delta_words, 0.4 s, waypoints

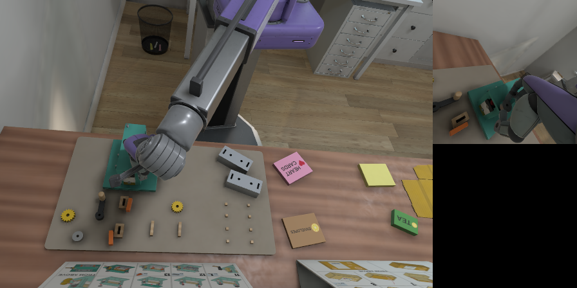R -84 651 372, 0 100 0, -49 0 87, 5, tips 17 30 105, 18 66 106, 7 33 71, -8 29 65, -17 31 57. Base. Camera 766, 14 81 58, 98 -18 0

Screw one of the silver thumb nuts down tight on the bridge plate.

R left 1 away 2 ccw 48 open 10t500495499i499506500m500502509r499502509l500500509 B500500500
